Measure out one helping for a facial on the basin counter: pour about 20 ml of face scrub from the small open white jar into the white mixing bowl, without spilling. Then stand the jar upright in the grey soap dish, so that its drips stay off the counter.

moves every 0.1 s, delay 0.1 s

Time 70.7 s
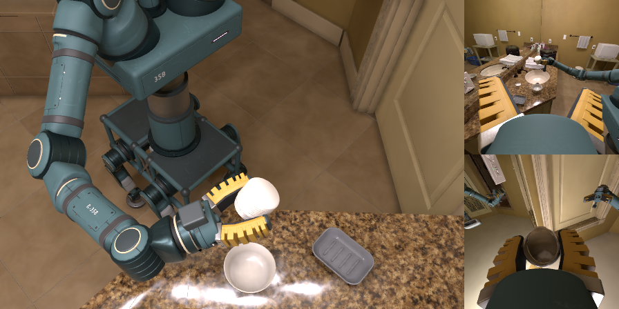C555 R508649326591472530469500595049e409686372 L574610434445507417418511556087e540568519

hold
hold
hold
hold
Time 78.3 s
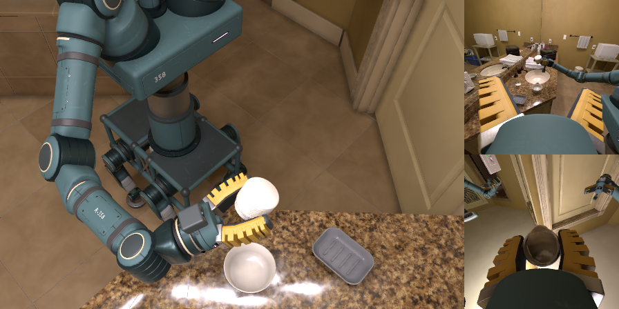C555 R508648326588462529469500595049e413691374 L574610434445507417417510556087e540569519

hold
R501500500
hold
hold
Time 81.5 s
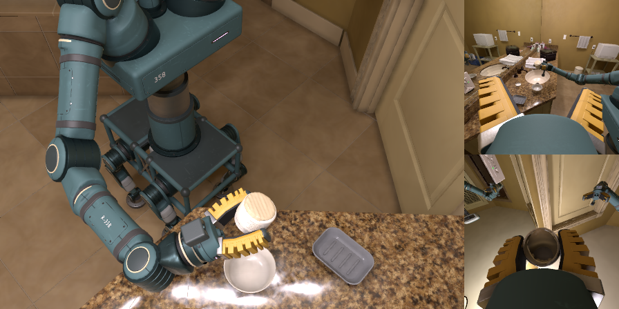C555 R508651325588463529469500595049e413691374 L574610434445507417418511556087e539568519

R501475501e503493496
R500591499e502551525
R498654496
R499659498
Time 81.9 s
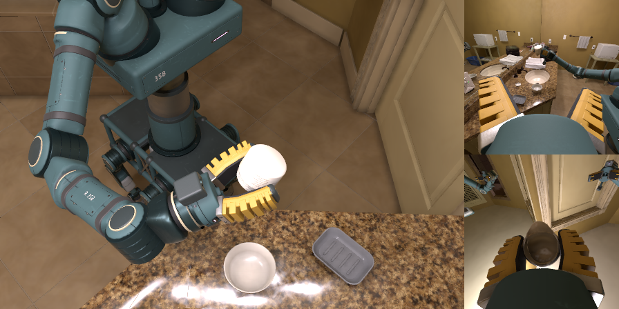C555 R508636326588463528469500595049e413685371 L574610435445507417417511555087e540569519

R501588502
R502468503
R500372500
R499339501e487429458
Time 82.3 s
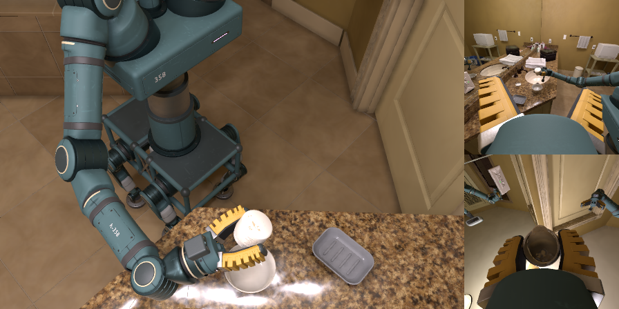C555 R508669325588461528469500595049e415698379 L574610434445507417418511556087e539569519

R500354502e500430464
R501464501e504487493
R500579499e502545522
R499649496e505573539
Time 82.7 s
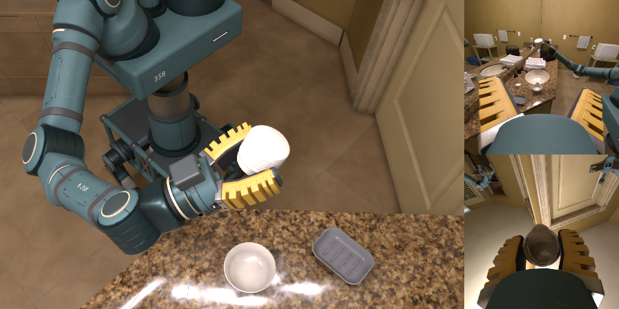C555 R508621327589464529469501595049e413676367 L574610435445507417418511556087e540568519

R500659498e514561539
R501602502e513534524
R501478503
R500380500
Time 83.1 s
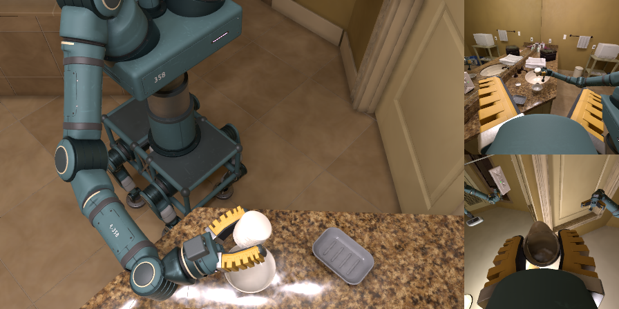C555 R508676326588461528469499595049e416699380 L574610434445507417418511556087e539569519

R499338500
R500347502e498425461
R501448502e504479489
R500570500e503542520
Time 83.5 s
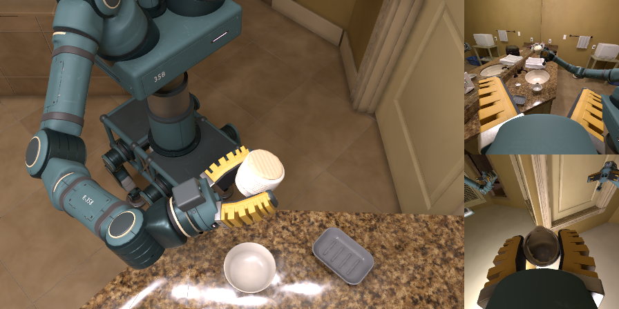C555 R508623326588463529469500595049e412677367 L573610435445507417418511556087e540568519

R498646496e505574539
R499659498
R501608502
R502495503
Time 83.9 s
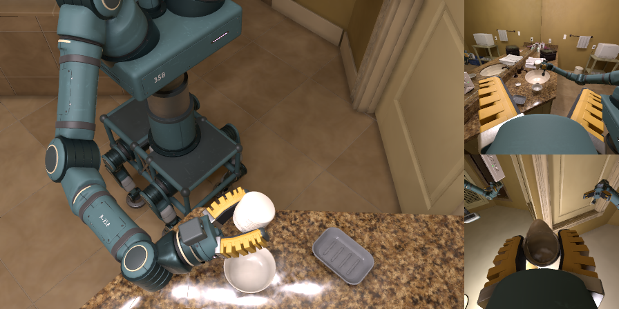C555 R507666325588461528469500595049e415698379 L573610434445507417418511556087e539569519

R501387499
R499339500e485431457
R499343502e497425461
R501438502e503473486
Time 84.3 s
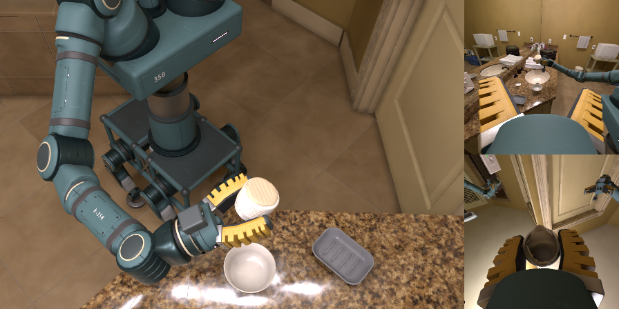C555 R508639325588463529469500595049e412685371 L573610434445507417418511556087e540568519

R501558500e502535517
R499645497e504574538
R499661497e512566541
R500621501e515540528
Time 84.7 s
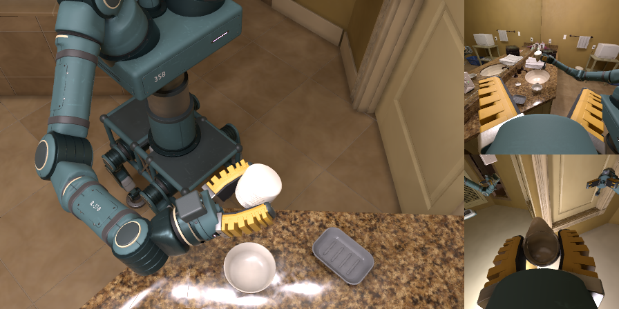C555 R508648325588462528469500595049e413691374 L574610434445507417417511556087e540569519

R501504503
R501405501
R499402502
R499458502
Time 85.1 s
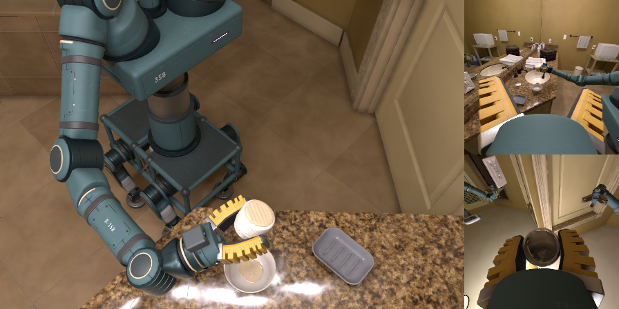C555 R508658325588462529469500595049e414694377 L574610434445507417418511556087e539569519

hold
R501500498
hold
hold
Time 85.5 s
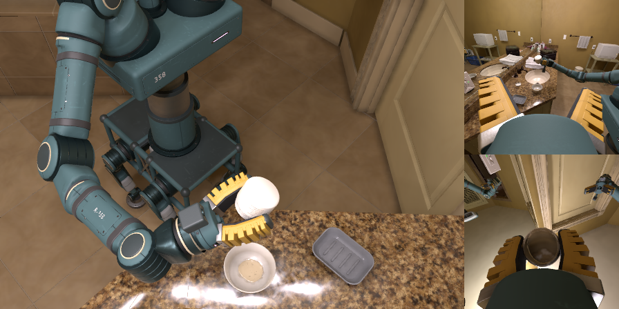C555 R508648326588462529469500595049e412690374 L574610434445507417418511556087e540569519

R500500500
hold
hold
hold
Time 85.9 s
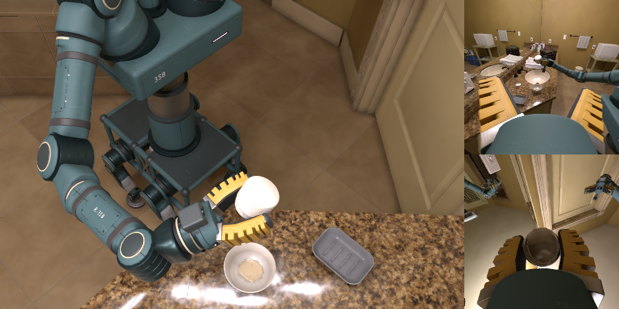C555 R508648326588462529469500595049e412690374 L574610434445507417418511556087e540569519

hold
hold
hold
hold
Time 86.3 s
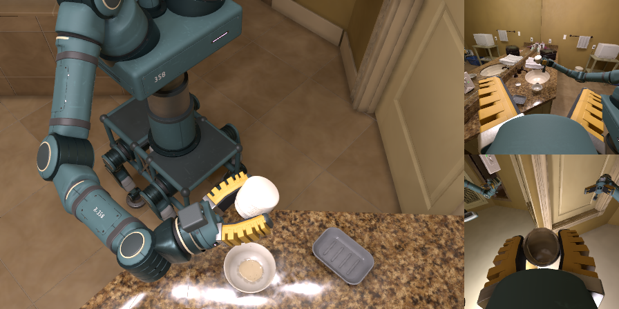C555 R508648326588462529469500595049e412690374 L574610434445507417418511556087e539569519

hold
hold
hold
R500563499
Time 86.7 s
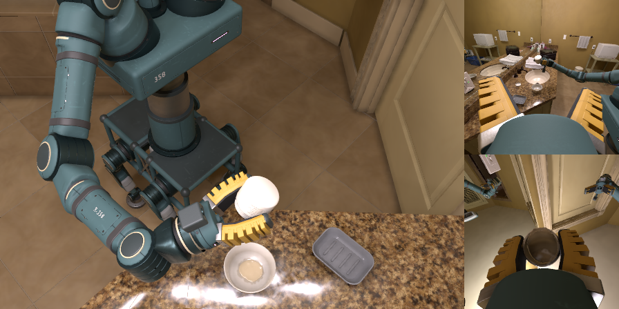C555 R508648326588462529469500595049e412690374 L574610434445507417418511556087e539569519

R500622499e519543529
R500570500e513527518
R501444500e494482487
R500359501e482445463
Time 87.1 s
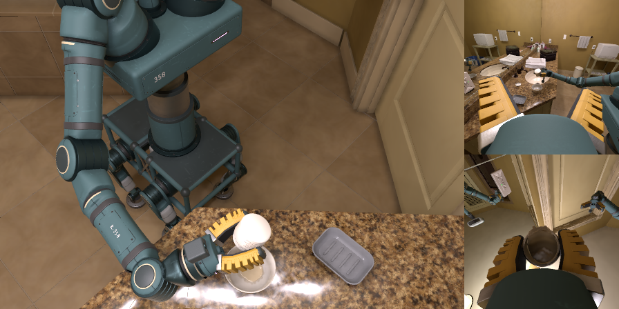C555 R508677325588461528469499595049e417701382 L574610434445507417417510556087e539569519

R499335503e487424456
R500372502e498437468
R501491500e503501500
R500606498e506561530
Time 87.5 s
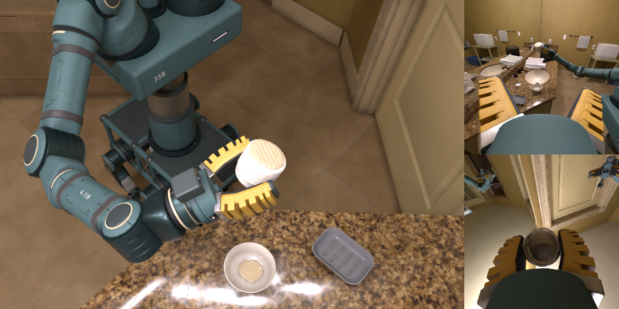C555 R508620326588464529469500595049e412675366 L574610435445507417418511555087e539568519

R499662497e512580545
R500655499e518556538
R502572503e506520515
R502447503e489479485
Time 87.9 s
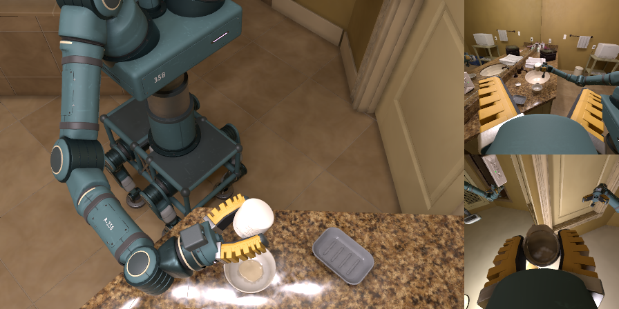C555 R507672325588462528469500595049e417700381 L574610434445507417418511556087e539569519

R500360500e481444463
R499338501e489426457
R500374501e498438469
R500486501e502498498
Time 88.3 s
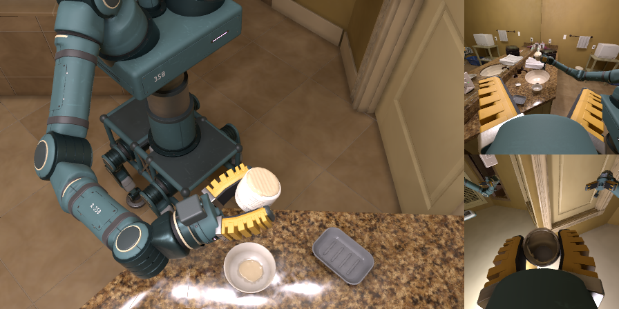C555 R508633325588463529469500595049e413683370 L573610435445507417418511556087e540568519

R499599498e502554527
R499655497
R500657499
R501576503
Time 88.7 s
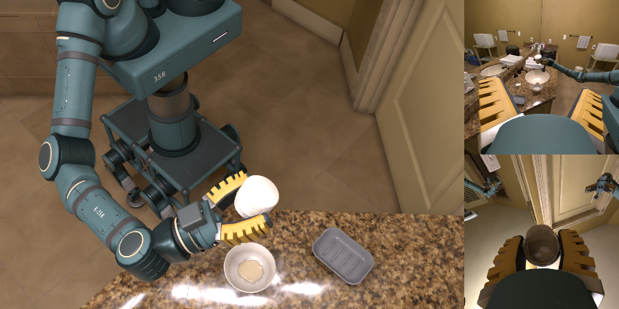C555 R507655325588462528470500595049e414694376 L573610434445507417418511556087e540568519

R501459502
R500365499e484449465
R499340501e489429458
R500361502e499432465
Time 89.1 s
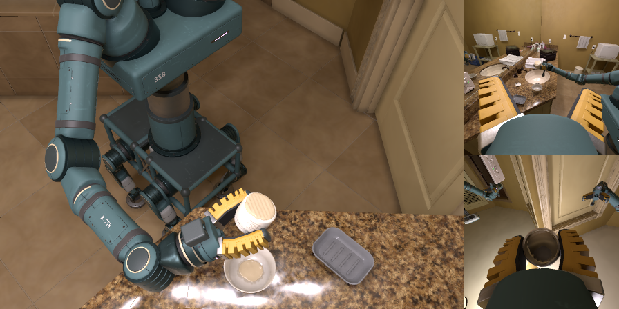C555 R508652325588463529469500595049e413691375 L574610434445507417418511556087e540568519

R501474502e502491495
R500591499e502551525
R499653496
R500661498
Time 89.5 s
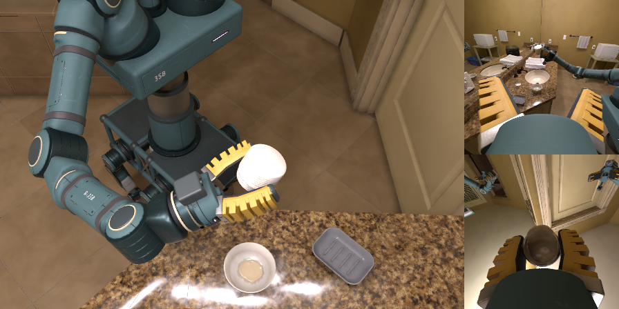C555 R508636326588463528469500595049e413685371 L574610435445507417417511555087e540569519

R501593502
R501471502
R500372500
R499339501e487429458
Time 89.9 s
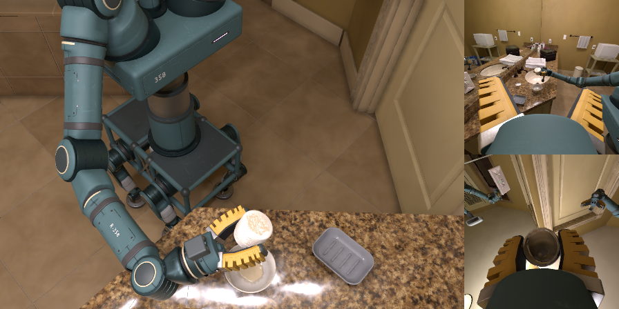C555 R508669325588461528469500595049e415698379 L574610434445507417418511556087e539569519

R500354502e499430464
R501464502e503487493
R500580500e502546523
R498650496e506574540
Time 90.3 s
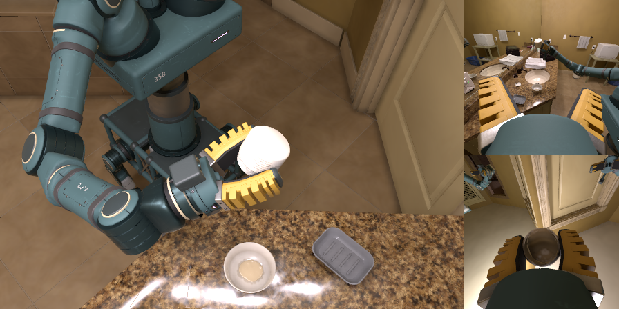C555 R508627326589464529469500595049e413684371 L574610435445507417418511555087e540568519

R499660498e515562539
R501602502
R502480503
R500380500
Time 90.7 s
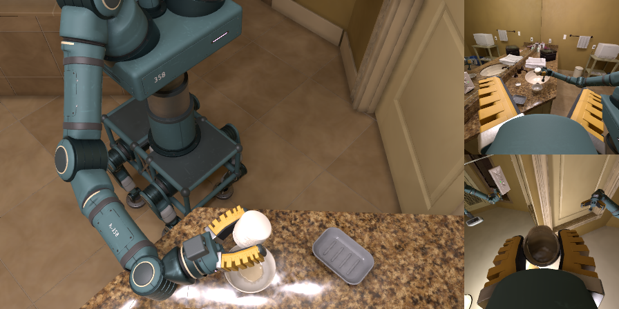C555 R508677326588461528469499595049e417701382 L574610434445507417417511556087e539569519

R499342500e486431458
R500349501e498427462
R501447502e503478488
R500570501e501541520
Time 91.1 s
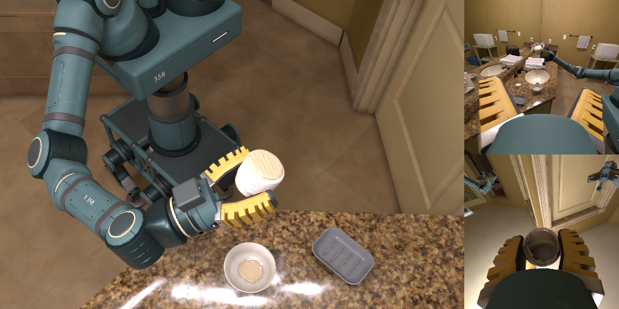C555 R508623326588463529469500595049e413677367 L573610435445507417418511556087e539569519

R499648497e505575540
R500657497
R501613502
R501493503
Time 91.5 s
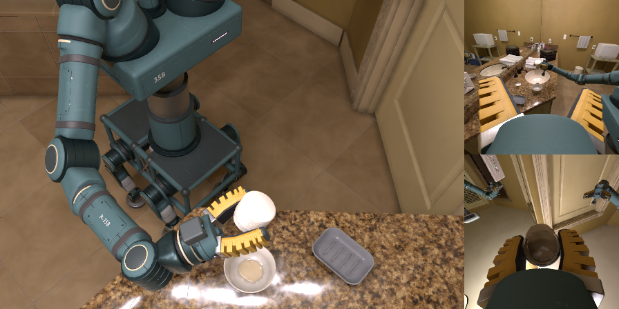C555 R507666325588462528469500595049e415698379 L573610434445507417418511556087e539569519

R500388500
R499341500e485431458
R500345501e498425461
R501434502e503471485
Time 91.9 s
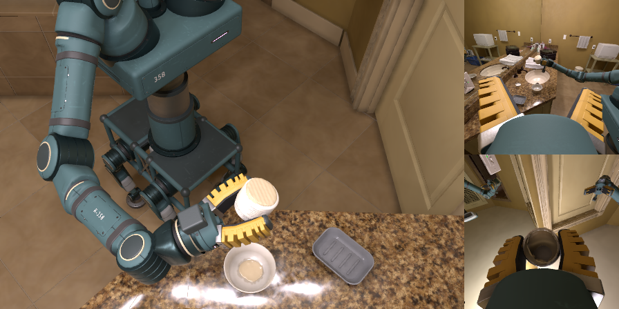C555 R507640325588463529469500595049e412686372 L573610434445507417418511556087e540568519

R500560501
R498644497
R499657497
R501618501
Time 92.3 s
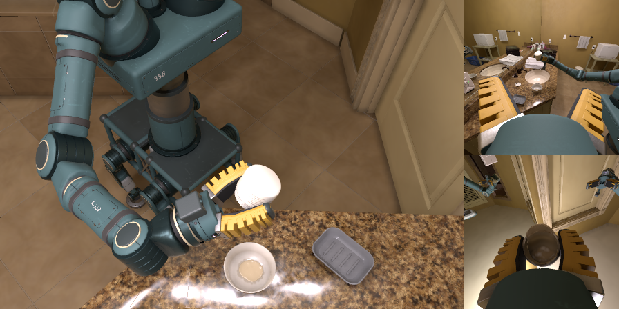C555 R507648325588462528470500595049e413691375 L573610434445507417417511556087e540568519

R502505503
R501403500
R499401501
R499459502
